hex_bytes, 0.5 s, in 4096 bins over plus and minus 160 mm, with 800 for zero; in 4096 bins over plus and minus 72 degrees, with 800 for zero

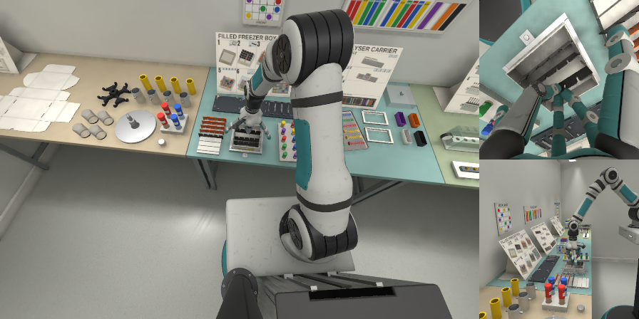R 42 779 557, -7 100 2, 12 -1 99, 2, tips 0 -8 146, 102 -33 138, 7 7 147, -6 7 147, -102 -33 138. Base. Camera 855, 0 89 45, 100 0 0

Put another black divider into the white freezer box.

8147FD9308017977FFFFF800800800800800800800800800800800800800800800800800800
